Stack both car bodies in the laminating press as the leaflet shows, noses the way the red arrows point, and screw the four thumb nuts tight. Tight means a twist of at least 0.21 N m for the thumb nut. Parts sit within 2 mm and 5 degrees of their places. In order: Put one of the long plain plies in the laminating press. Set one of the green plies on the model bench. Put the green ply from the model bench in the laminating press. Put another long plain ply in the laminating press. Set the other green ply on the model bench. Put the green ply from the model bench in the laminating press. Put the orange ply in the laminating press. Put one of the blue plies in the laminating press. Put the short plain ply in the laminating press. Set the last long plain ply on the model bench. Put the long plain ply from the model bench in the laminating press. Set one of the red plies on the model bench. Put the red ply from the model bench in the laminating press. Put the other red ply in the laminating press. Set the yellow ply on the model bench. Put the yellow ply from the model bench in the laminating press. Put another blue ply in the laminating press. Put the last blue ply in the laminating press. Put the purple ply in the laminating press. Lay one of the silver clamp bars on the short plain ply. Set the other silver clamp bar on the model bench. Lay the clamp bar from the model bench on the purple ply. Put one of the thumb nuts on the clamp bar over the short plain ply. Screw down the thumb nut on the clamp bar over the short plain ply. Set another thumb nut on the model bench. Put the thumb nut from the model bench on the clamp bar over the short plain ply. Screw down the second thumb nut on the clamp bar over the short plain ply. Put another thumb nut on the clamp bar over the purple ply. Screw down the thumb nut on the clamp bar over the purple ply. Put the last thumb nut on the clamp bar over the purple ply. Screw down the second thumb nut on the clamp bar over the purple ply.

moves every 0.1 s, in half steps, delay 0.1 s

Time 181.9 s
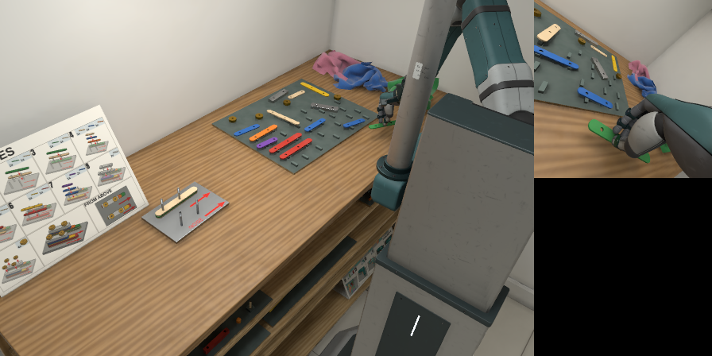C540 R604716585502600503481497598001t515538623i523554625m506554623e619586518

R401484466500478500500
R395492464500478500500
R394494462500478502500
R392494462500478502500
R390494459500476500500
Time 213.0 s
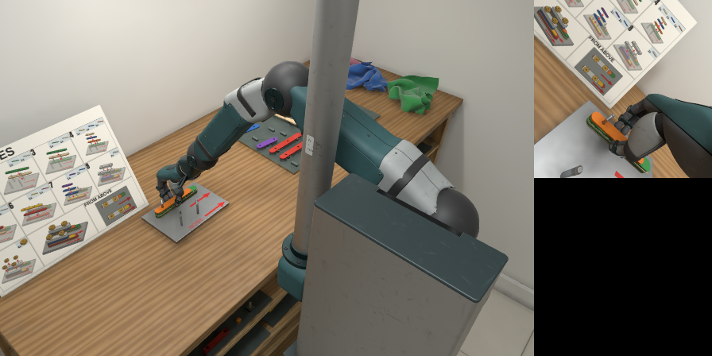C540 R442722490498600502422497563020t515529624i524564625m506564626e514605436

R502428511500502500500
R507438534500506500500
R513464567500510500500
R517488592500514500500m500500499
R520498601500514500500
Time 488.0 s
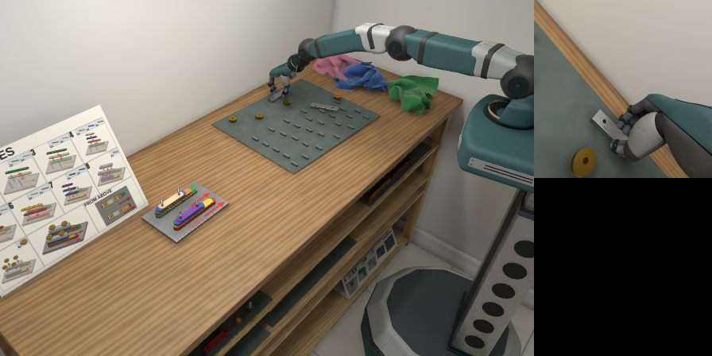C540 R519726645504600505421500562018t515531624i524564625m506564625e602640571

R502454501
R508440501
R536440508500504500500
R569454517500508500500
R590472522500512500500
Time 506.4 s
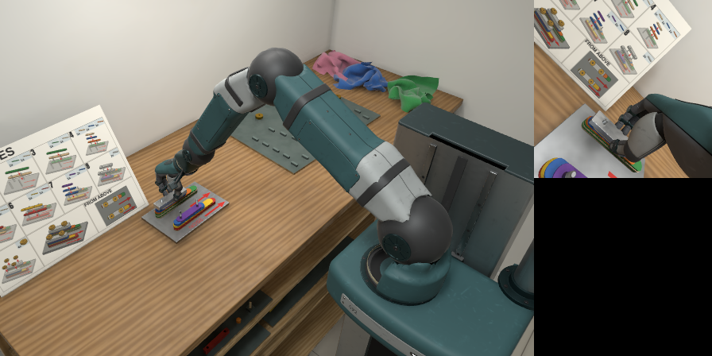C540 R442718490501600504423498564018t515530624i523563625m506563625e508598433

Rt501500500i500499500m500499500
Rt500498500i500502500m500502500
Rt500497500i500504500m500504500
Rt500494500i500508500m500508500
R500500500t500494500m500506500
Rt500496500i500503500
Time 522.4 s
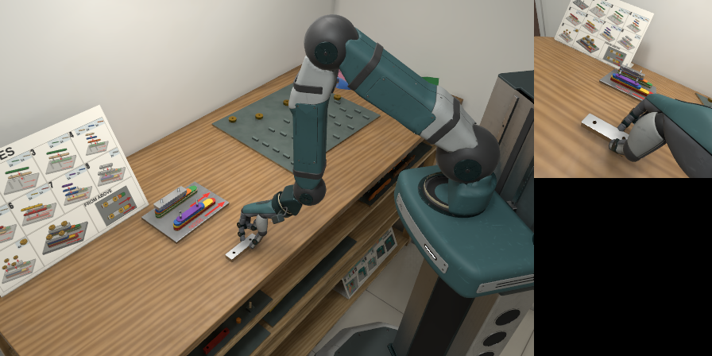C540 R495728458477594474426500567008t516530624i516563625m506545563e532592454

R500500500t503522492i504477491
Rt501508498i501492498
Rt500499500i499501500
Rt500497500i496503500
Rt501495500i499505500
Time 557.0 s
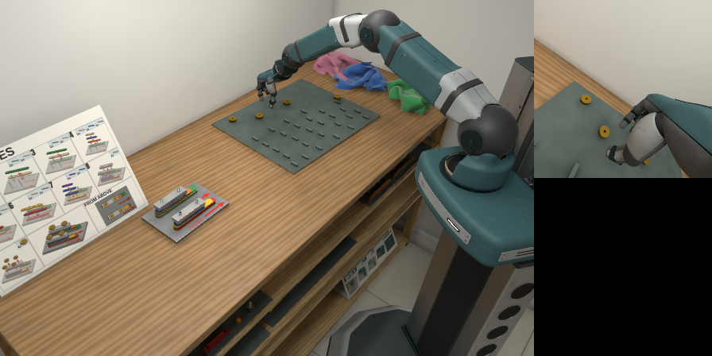C540 R506709601500600500441500581023t515520624i515573626m506544574e570612518

R501500502
hold
hold
hold
R492500512
R485502526
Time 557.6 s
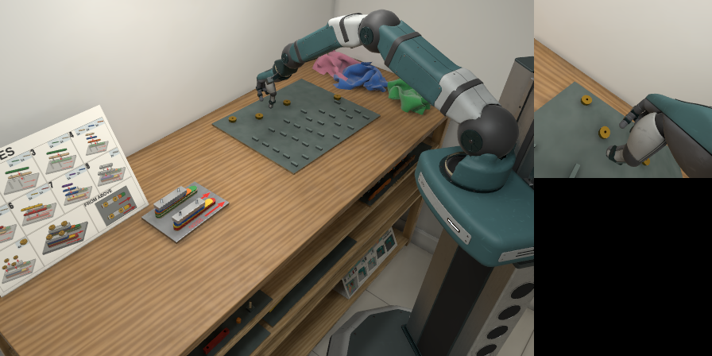C540 R506709601500600500441500581023t515520624i515573626m506544574e570612518

R480504538
R477502541
R478502538501502502500
R483502532
R491500519
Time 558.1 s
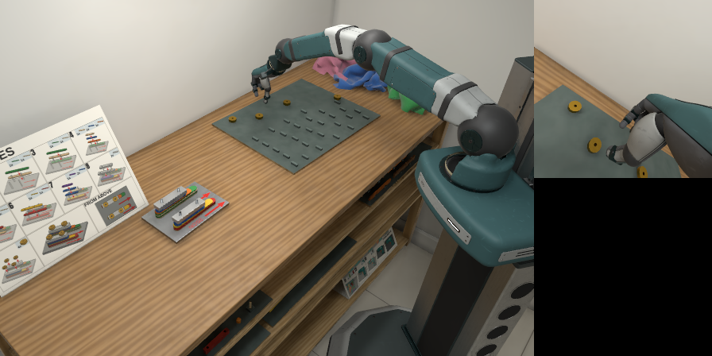C540 R501710610500600500442500581023t515520624i515573626m506544574e569627521

hold
hold
hold
R500514491
R502530479500498500500
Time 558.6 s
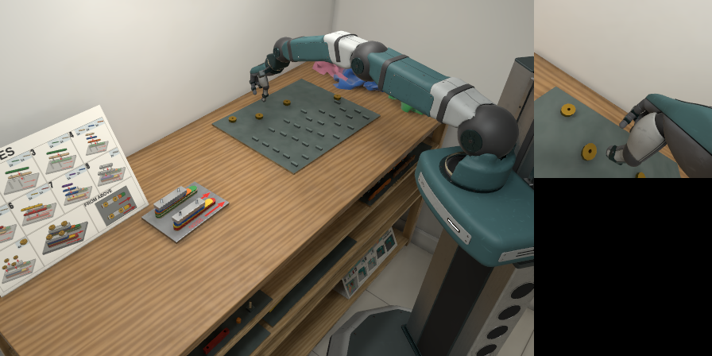C540 R500710612500600500442500582023t515520624i515573626m506544574e569632522

R503544472
R503548472500498500500
R504546479
R501540488
R502534495
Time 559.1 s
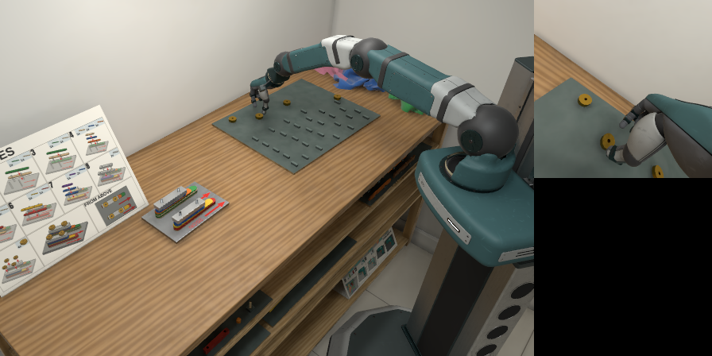C540 R501721606500600500441500581023t515520624i515573626m506544574e568631521

R501528497
R500518500
hold
R500500500
hold
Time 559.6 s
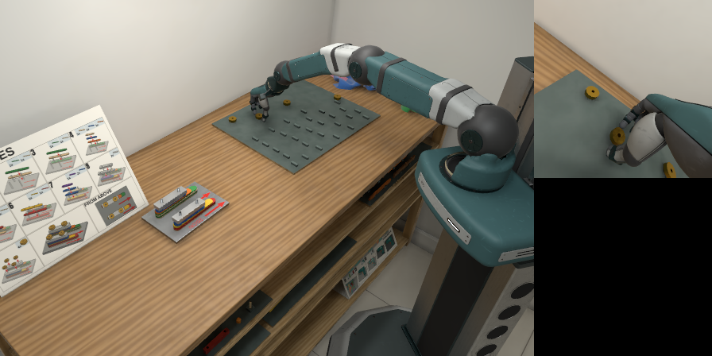C540 R501726606500600500441500581023t515520624i515573626m506544574e568635521

Rt500505500i500495500
hold
Rt500505500i500494500
Rt500504500i500494500
Rt500504500i500494500
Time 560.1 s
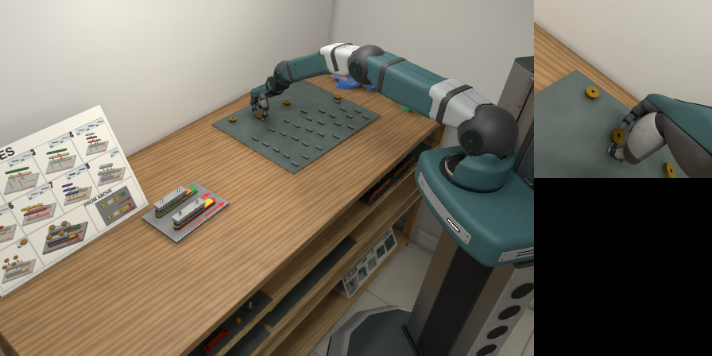C540 R501726606500600500441500581016t515525624i515569626m506544574e568635521

Rt500504500i500499500
Rt500504499i500495498
Rt500508498i501490497m500500497
Rt501512497i502486496
Rm500500497
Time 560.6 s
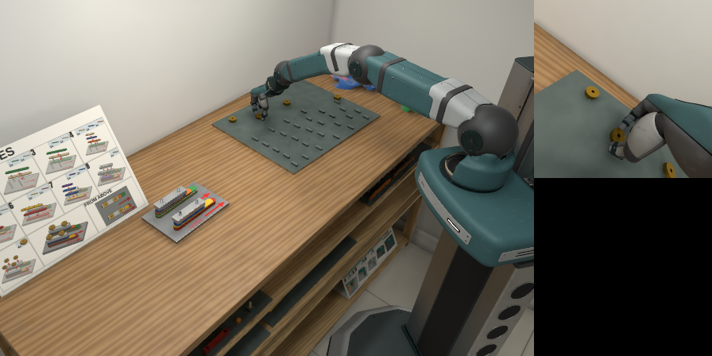C540 R501726606500600500441500581012t515527624i515565625m506544573e568635521

Rt502513496i502487496m500500497
Rt502514496m500500497
Rm500500497
R500498500
R500488500m500500497
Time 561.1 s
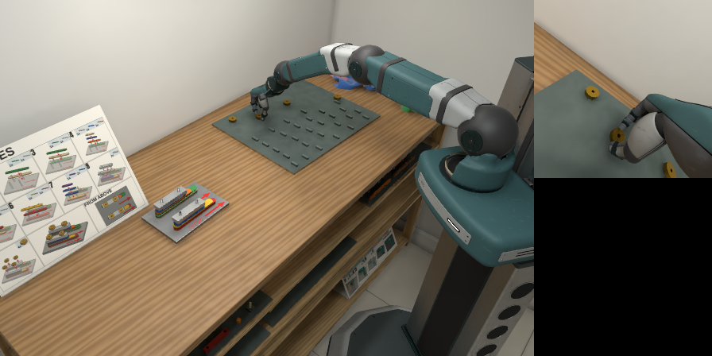C540 R501726606500600500441500581011t515528624i516564625m506544568e568635521

R499474498
R498448495500498500500m500500497
R493430485
R478440455500492500500
R460464421500488500500m500501498
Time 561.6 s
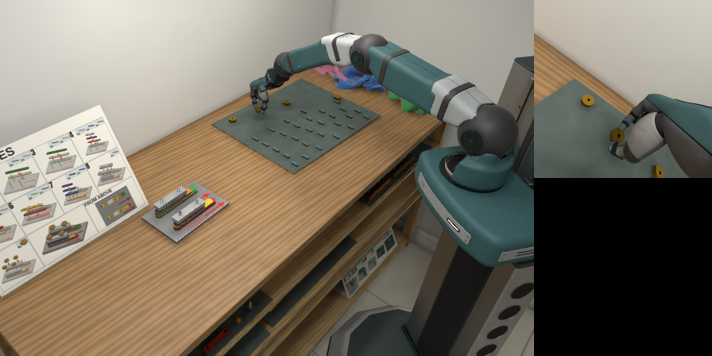C540 R499715604499600500440499580011t515528624i516564625m506544564e567621519

R449484402499484498500
R447490397499484498500
R449494396500484500500
R446494395500484500500
R446494395499482498500
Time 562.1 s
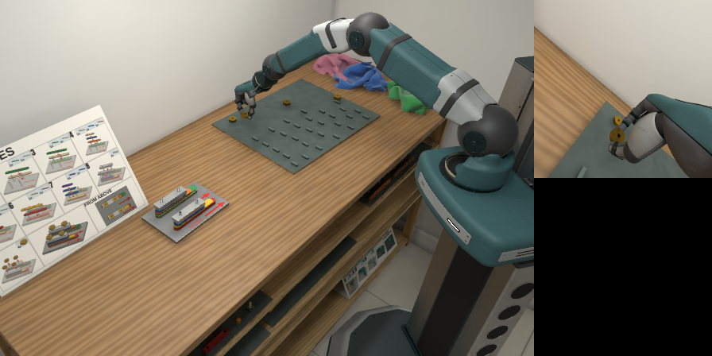C540 R486711579499600501429499571012t515528624i516564625m506545562e560608508

R446492395499482498500
R445494393498482501500
R445494393498482501500
R446494395500482500500
R446492395500482500500
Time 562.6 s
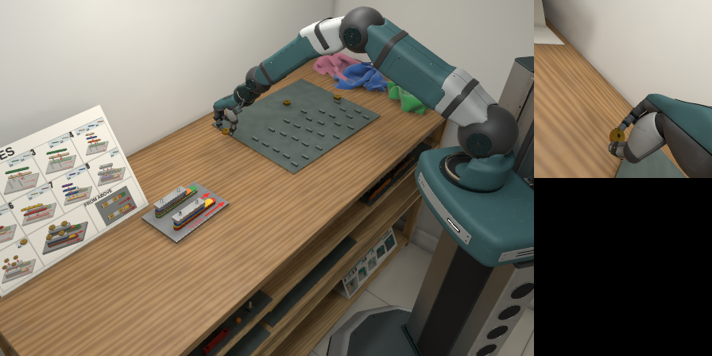C540 R472710552500600500418499558012t515528624i516564625m506545562e554603496

R447494392500482500500
R445492393500482500500
R446492395500482500500
R446492395499482498500
R445494393499482498500
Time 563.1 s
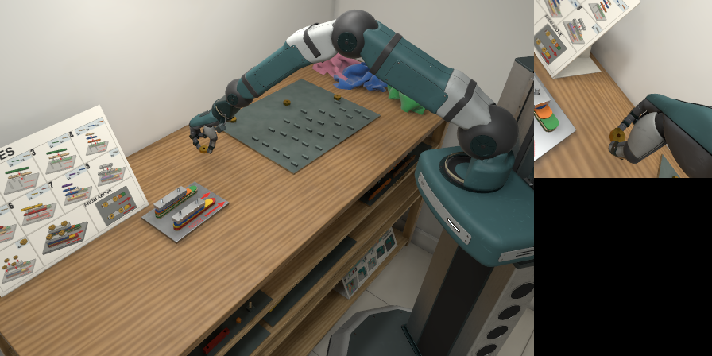C540 R458708525500600500410499543012t515528624i516564625m506545562e548601485

R447494392500482500500
R447494392501482502500
R448494394500482500500
R450494398500482500500
R452494403500484500500
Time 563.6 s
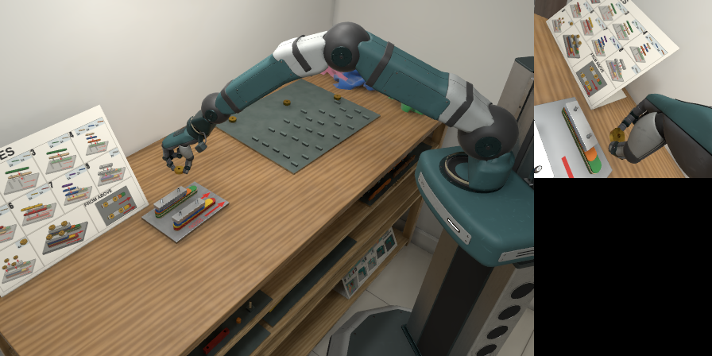C540 R445706501500600500404500529012t515528624i516564625m506545562e543604475

R461494419498488501500
R470496439498490501500
R482496464
hold
hold
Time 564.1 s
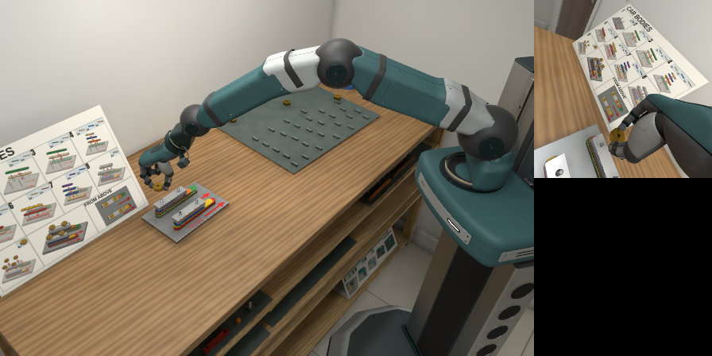C540 R435705483500600500402500519012t515528624i516564625m506545562e539608467

hold
R506514499
R510526498t503513497i501488497
R508530499
R502524499
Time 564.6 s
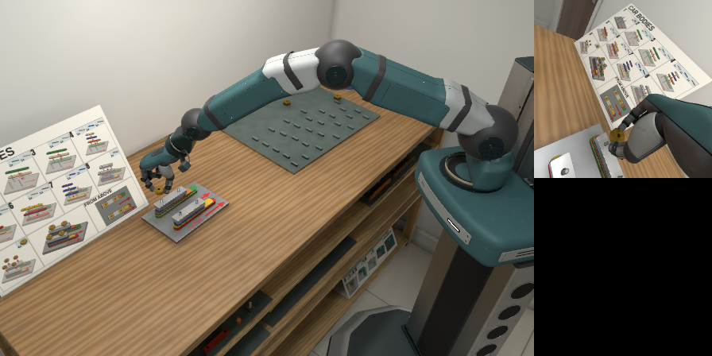C540 R436708483500600500402500519012t515528624i515564625m506545562e539609467

R500514500
hold
hold
hold
R501502502500500500500
R502506504
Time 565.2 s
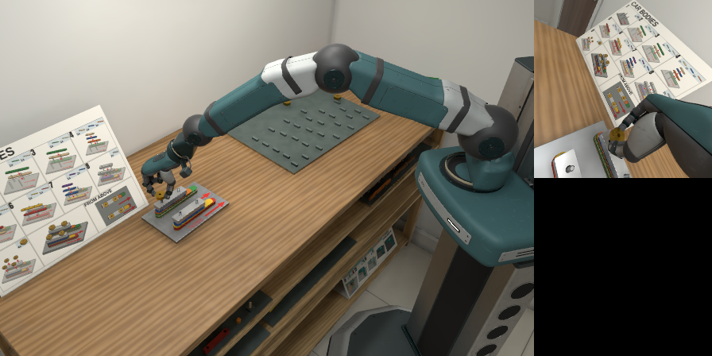C540 R436711483500600500402500519012t516528624i515564626m506545562e538611467

R501506502
R500506500
R500504500t500513496i502487496
R500506500
R500506500
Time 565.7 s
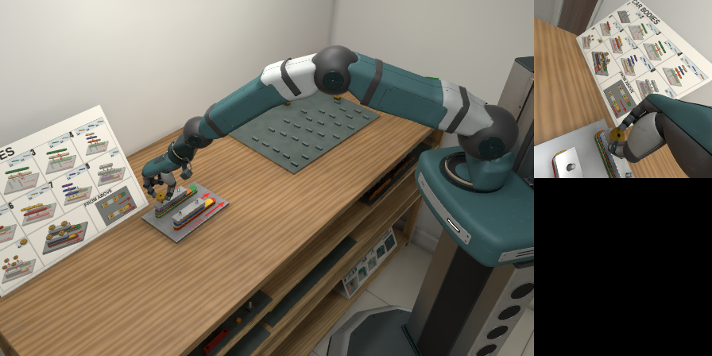C540 R437713483500600500402500519011t516528624i515564625m506545562e538612467

R500506500
R500504500
R500504500
R500504500
R500504500
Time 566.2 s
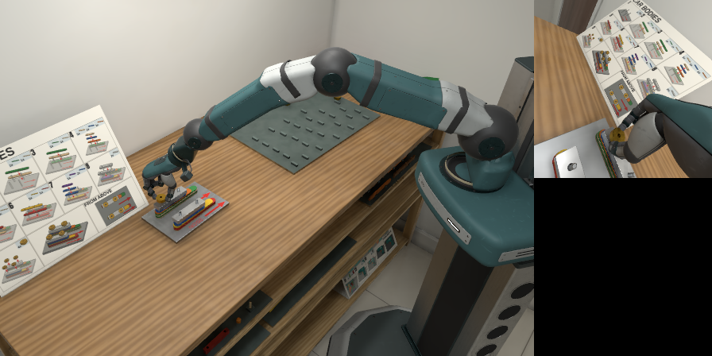C540 R437715483500600500402500519012t515528624i515564625m506545562e538613467

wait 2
Rt501507499i501494499
Rt500501500i500500501
Rt500498500i500502500
Rt500497500i500502500
R500502500t500498500
hold
Rt500501500i500502500m500499503
R500500500m500499506
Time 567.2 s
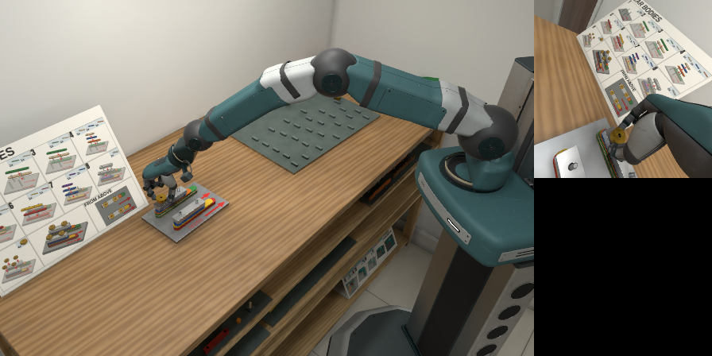C540 R437715483500600500402500519016t515524624i515567626m506545562e538613468

Rm500500506
Rt501500500m500500504
R504498494m500500502
R511498486500498500500m500500502
R515500489m500500502
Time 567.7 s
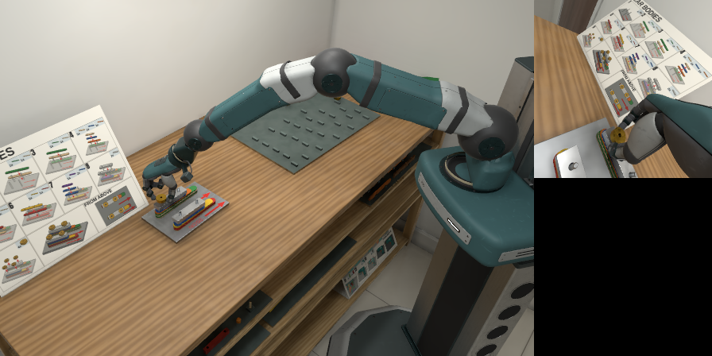C540 R437715483500600500402500519016t515525624i515569626m506544569e538613467

R510500502500500500500i500499499m500500502
R508500518500504500500t499500500i500496499m500500502
R516500530m500500502
R503500531500504500500i500493499m500500502
R467500524i501492498
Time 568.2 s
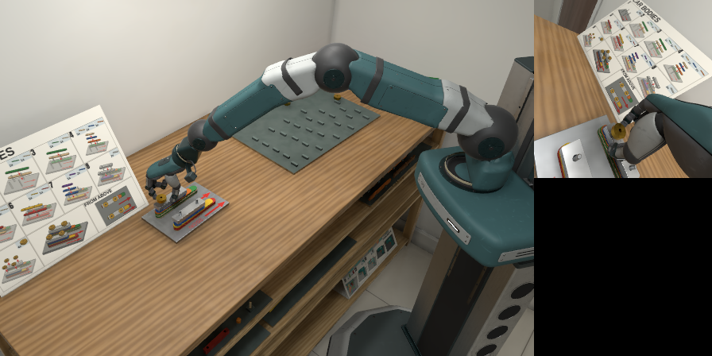C540 R439715484499600500402499520018t515525624i515573626m506544572e539610468

R454502505
R477502482500496500500i500501500m500500501
R494498468500494500500t502502500
R489498461500494500500t506503500
R498500466t508506500
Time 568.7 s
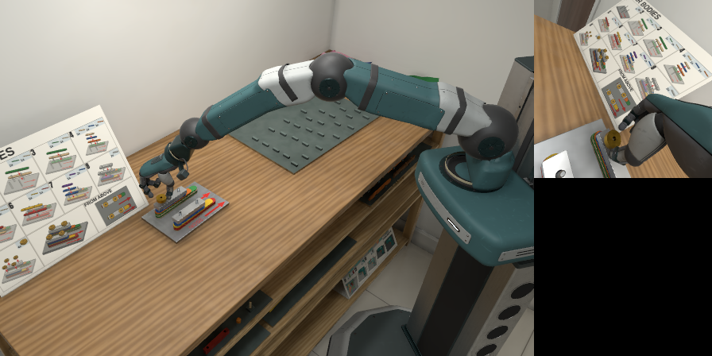C540 R434715483500600500402500518022t509519625i515568625m507543574e537617467

R531500475t509510499
R546498495t505510499
R526496519500504500500t500502500
R507500534500506500500t498499500
R512504541500506500500t497497500
